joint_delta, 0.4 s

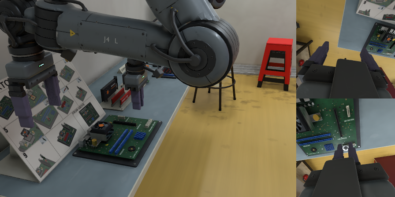R joints -31 31 -44 117 9 -74 46, 120 -145 99, 1 -1 -100, -6 -100 1, 18. L joints -38 6 -5 142 7 -103 0, 212 241 265, 0 0 -100, 0 -100 0, 94. Torso joints 714. Base. Camera -187 721 550, 27 -86 -42, -96 -27 -5

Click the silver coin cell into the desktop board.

R687435224411639442572494 L500499500500500500499500 B500500500
